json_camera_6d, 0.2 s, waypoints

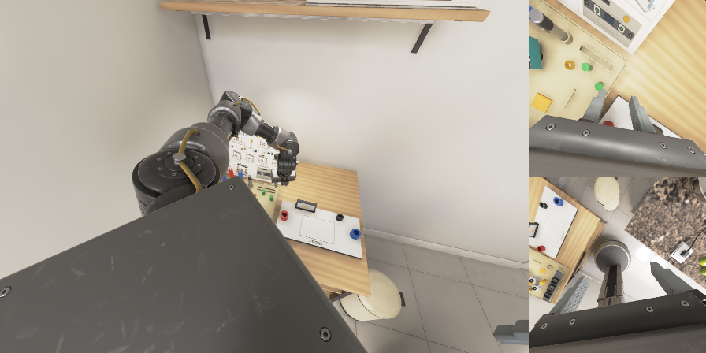R 340 238 189, 0 66 75, 53 64 -56, 110. L 83 40 898, -2 48 88, 99 -8 7, 42. Base. Head 58 49. Camera 835, 0 -66 -75
{"right": {"position": [0.340, 0.238, 0.189], "rotation": [0.846, -0.400, 0.353, 0.534, 0.636, -0.558], "gripper": 0.110}, "left": {"position": [0.083, 0.040, 0.898], "rotation": [-0.105, -0.876, 0.471, 0.994, -0.082, 0.069], "gripper": 0.042}, "base": [0.000, 0.000, 0.000], "head": [1.008, 0.848]}

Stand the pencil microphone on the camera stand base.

{"right": {"position": [0.341, 0.238, 0.189], "rotation": [0.846, -0.400, 0.353, 0.534, 0.635, -0.558], "gripper": 0.110}, "left": {"position": [0.034, 0.019, 0.911], "rotation": [-0.251, -0.819, 0.516, 0.967, -0.192, 0.166], "gripper": 0.042}, "base": [0.000, 0.000, 0.000], "head": [1.006, 0.849]}
